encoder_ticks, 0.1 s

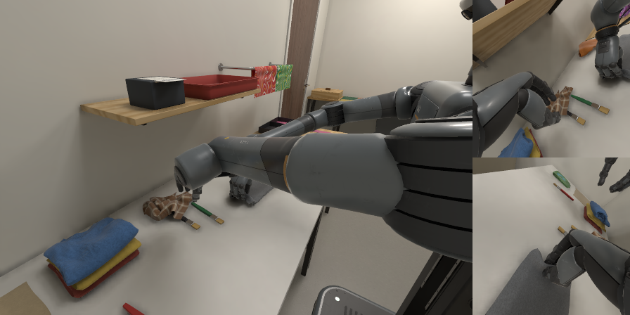R joints 68 25 -77 71 95 -48 -35, 590 75 805, -1 -5 -100, 8 100 -6, 2, tips 17 29 123, 23 47 124, 6 47 124, -13 48 121. L joints 62 91 -75 106 110 -21 -19, 625 317 959, 21 -15 -97, -79 56 -26, 24, tips 17 -26 124, 25 -67 124, 6 -67 125, -14 -67 121. Torso joints 647. Base. Camera 260 689 1317, 46 -77 -43, -85 -52 2
2827,2331,1170,2858,3124,1507,1651,2,17,29,123,23,47,124,6,47,124,-13,48,121,2754,3084,1197,3253,3303,1807,1835,24,17,-26,124,25,-67,124,6,-67,125,-14,-67,121,647,0,0,2048

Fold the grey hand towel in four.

2827,2375,1186,2912,3128,1502,1659,0,23,70,103,21,24,110,6,35,117,-13,48,121,2755,3085,1196,3254,3301,1807,1836,25,17,-26,123,25,-67,125,6,-68,125,-14,-67,121,647,0,0,2048
